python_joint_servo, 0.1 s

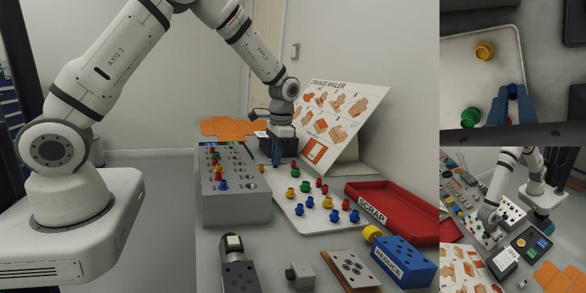R joints -19 35 97 0 49 17, 588 182 830, -1 0 -100, -3 100 0, 12. Torso joints 395. Base. Camera 350 -456 1114, 8 94 -34, 100 -8 1
arm.servo_j([-0.332, 0.609, 1.691, 0.002, 0.851, 0.296])
arm.gripper.move(0.012)
torso.move(0.395)
base.move(0.000, 0.000, 0.000)

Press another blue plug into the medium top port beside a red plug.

arm.servo_j([-0.334, 0.601, 1.696, 0.002, 0.854, 0.298])
arm.gripper.move(0.000)
